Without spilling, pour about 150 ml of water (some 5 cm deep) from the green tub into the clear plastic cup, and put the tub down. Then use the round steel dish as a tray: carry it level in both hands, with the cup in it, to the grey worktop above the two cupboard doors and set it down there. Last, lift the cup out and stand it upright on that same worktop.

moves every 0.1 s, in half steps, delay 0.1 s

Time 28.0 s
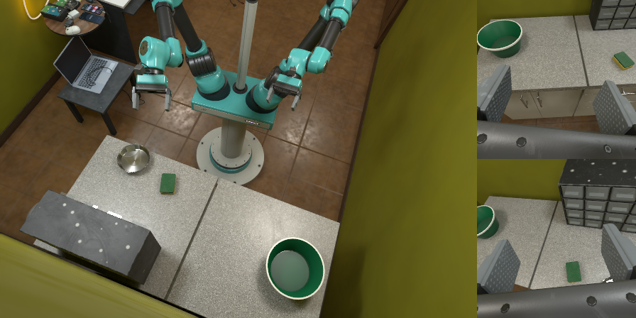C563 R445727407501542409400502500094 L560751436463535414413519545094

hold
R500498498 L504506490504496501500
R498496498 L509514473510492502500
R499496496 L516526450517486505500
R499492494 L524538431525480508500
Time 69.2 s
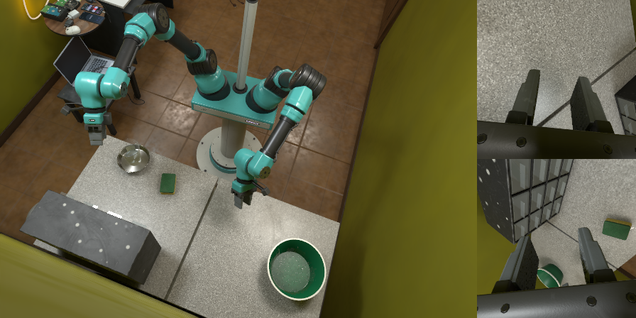C563 R394760392502584446505554584047 L518812360494577437421457456037

R463564518518540464500 L394500565499514506500
R466566519520538465495 L397502568497514506500
R466568521520540463500 L395504570497514506500
R470568523520538465500 L397506570499512506500
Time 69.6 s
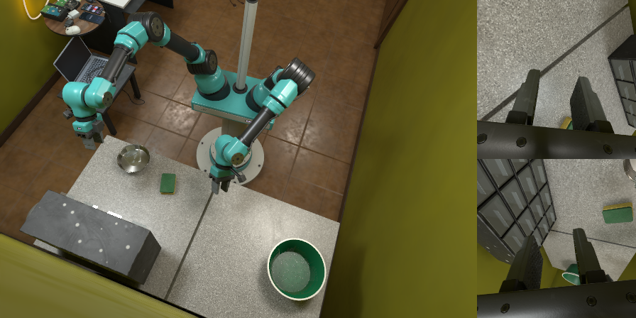C563 R387772395510589456539537584037 L498813373485576436419454464037

R469570525522540465500 L394508574499514508500
R473568528522540465500 L398508574499514506500
R477570529522538465500 L402510575499514506500
R479574531524538465500 L402514577499514506500
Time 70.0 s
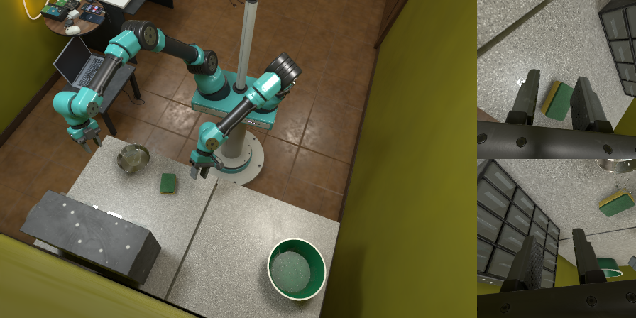C563 R380790402525591467572505569037 L472815391474574438418449473037

R481576531526538466500 L402516577501514506500
R484576534526536466500 L404520577501514506500
R488578536528536466500 L406522578501514506500
R492582537528536468500 L408528578501516504500
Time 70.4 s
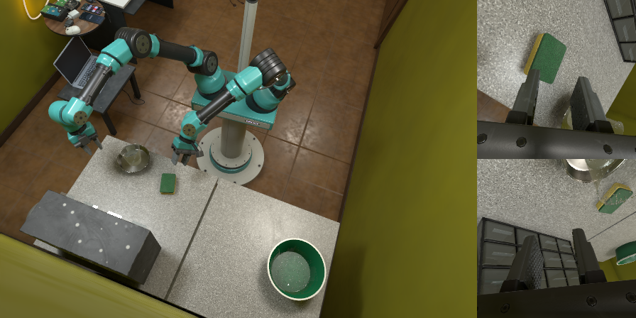C563 R376804408538589475585476547037 L453818406466573441418446481037

R497590540530536468500 L408536578501516504500
R503592541530532468500 L413542571501514504500
R510588536525524474500 L423550558501512504500
R514578527517518483500 L440554543501510504500
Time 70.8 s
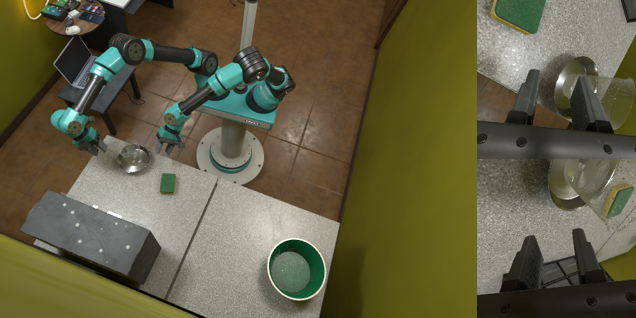C563 R376824417554583483584449516037 L434827422457572446418444489037

R514554514510510491500 L464546520502506502500
R509536508505504497500 L481534507
R506514501 L494516499500502500500
hold
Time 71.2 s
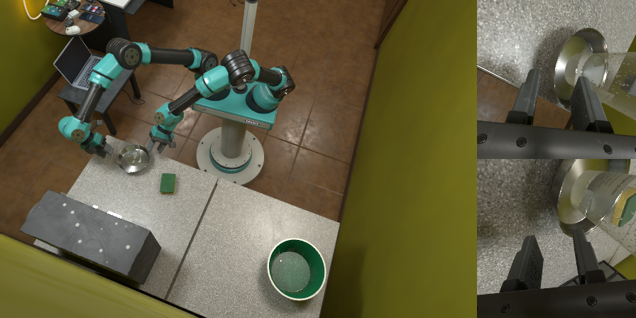C563 R379835420558580484582443507037 L426836427454572448418443492037

hold
hold
hold
L500500500
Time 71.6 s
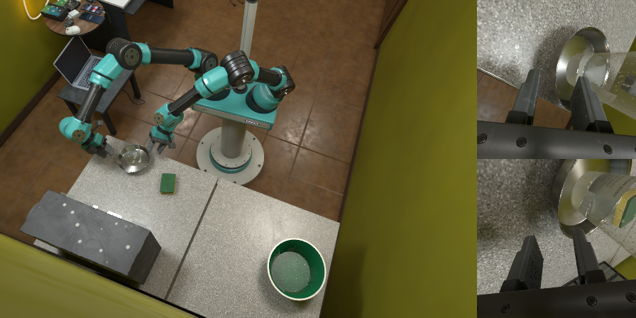C563 R379835420557580484582443507037 L426836426454572448418443492037

hold
hold
hold
hold
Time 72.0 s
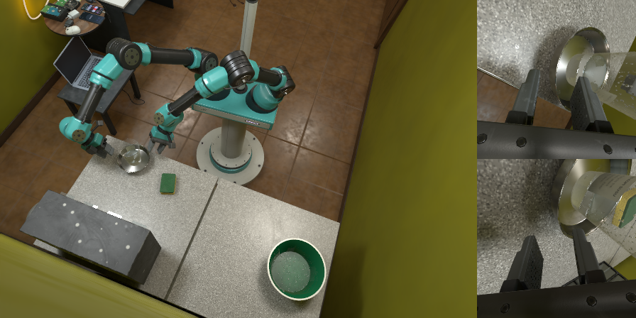C563 R379835420557580484582443507037 L426836426454572448418443492037

hold
hold
hold
hold
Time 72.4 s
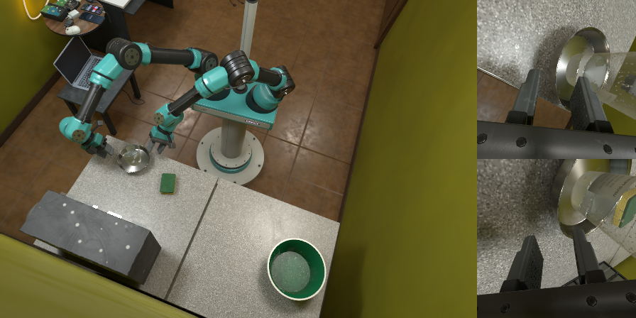C563 R379835420557580484582443507037 L426836426454572448418443492037

hold
hold
hold
hold
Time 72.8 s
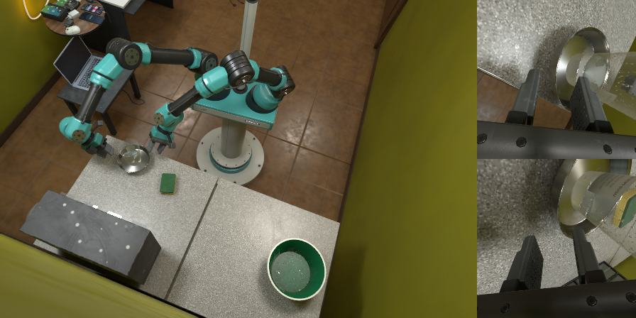C563 R379835420557580484582443507037 L426836426454572448418443492037

hold
R512514498 L489514492
R527530496500500500494 L480530485500500500494
R534540493 L477538478
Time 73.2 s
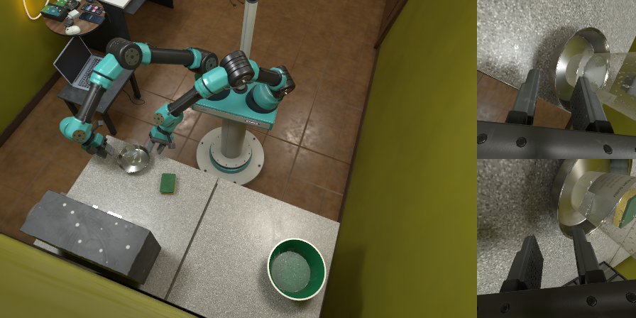C563 R382838419557580484582443507036 L424839425454572449418443492036

R532540493500500500486 L475534478500500500486
R526536492 L477532478
R521530493 L485526481
R512518498 L492514488
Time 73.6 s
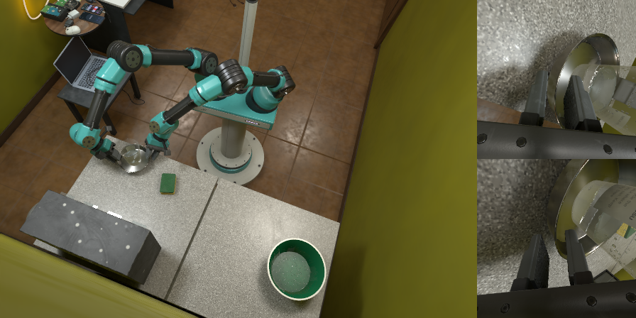C563 R388846418558580484582443507022 L420846420454573449418443492022

hold
R500498500
R500498500500500500478 L500500502500500500478
hold
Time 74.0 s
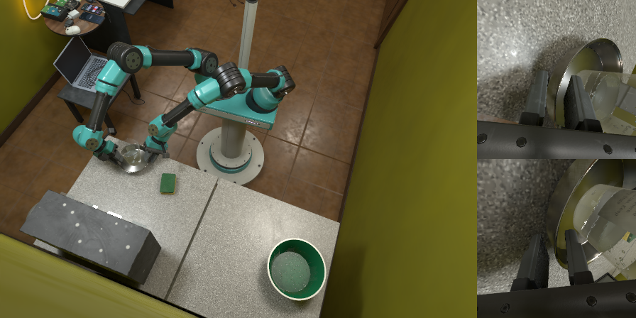C563 R388847418557580484582443507022 L419847420454572448418443492022

R500500500
hold
R500500500500500498500
R500494500 L502494498
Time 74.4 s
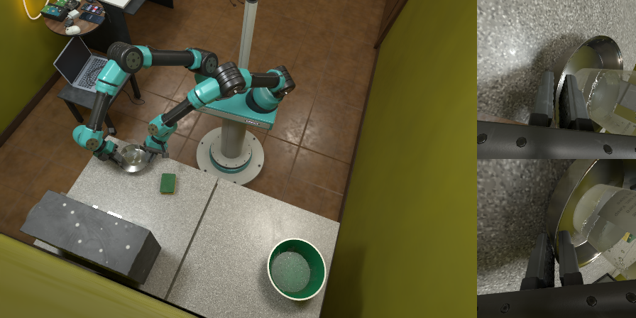C563 R388847417557581485582444508009 L419847420454572449418444495010

R500486500 L502486498
R500474500 L503474496
R500468502 L501468496
R500470502 L501470496
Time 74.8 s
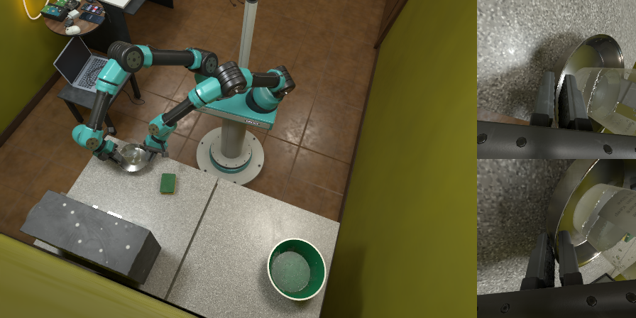C563 R389843417557581485582444508009 L419843420454573449417444494010

R498476502 L501476496
L501486496
hold
hold
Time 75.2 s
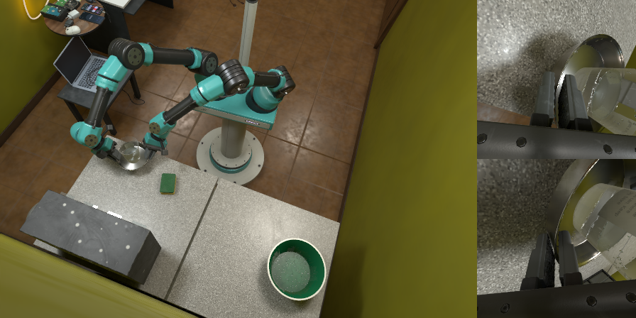C563 R389840417556581485583444508009 L419840420454573449417444494010

hold
hold
hold
hold
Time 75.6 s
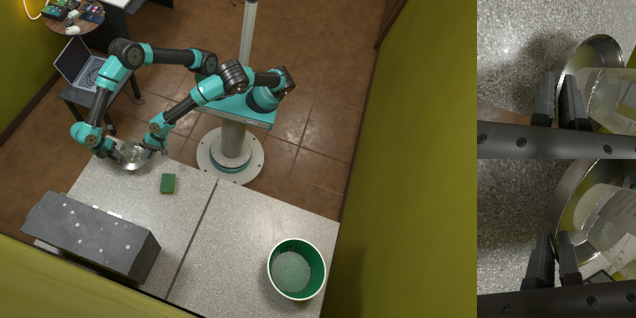C563 R389840417556581485582444508009 L419840420454573449417444494010

hold
hold
hold
hold
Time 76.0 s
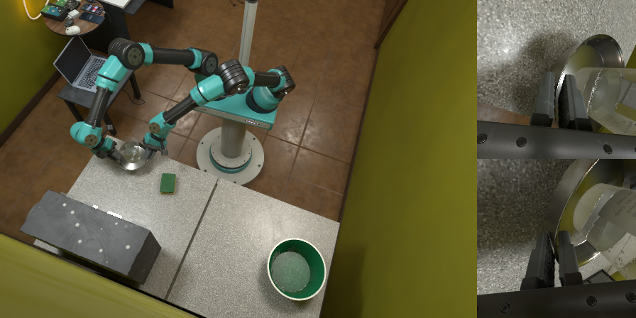C563 R389840417556581485582444508009 L419840420454573449417444494010

hold
hold
R500490502 L501488496
R502480500 L503478496
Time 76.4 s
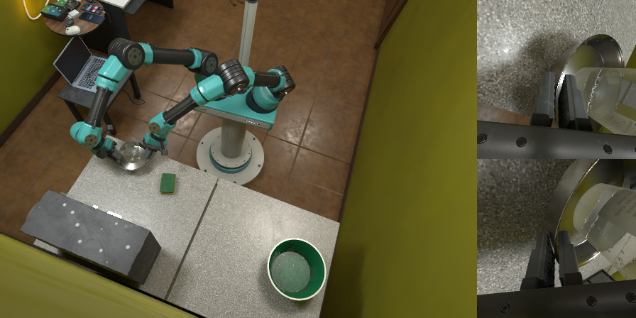C563 R389839417557581485582444508009 L419839420454573449417444494009

R507470497 L509468493
R515462492499500496500 L516462490501492504500
R529458485499498496500 L531458485
R545458475501496496500 L546458477501490504500
